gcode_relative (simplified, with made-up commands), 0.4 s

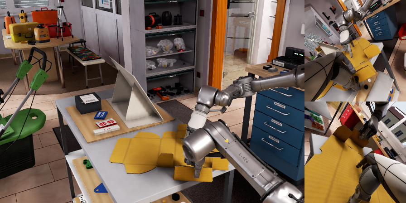R 641 -62 13, 19 -3 -98, 30 95 3, 76, tips 8 -14 131, 16 110 135, 7 47 80, -11 43 72. L 633 170 45, 0 -11 -99, -11 99 -11, 0, tips 18 -41 121, 20 -55 122, 7 -49 69, -11 -46 61. Base. Camera 664 1046 692, 13 -91 -39, -99 -13 -2

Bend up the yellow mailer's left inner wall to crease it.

T1 G91 G1 X0.0 Y0.0 Z0.0 A0.0 B0.0 C0.0 S60.8
T2 G91 G1 X0.4 Y0.5 Z6.7 A0.2 B-0.1 C-0.2 S0.0
T2 M100 (thumb) 0.0 0.3 -0.9
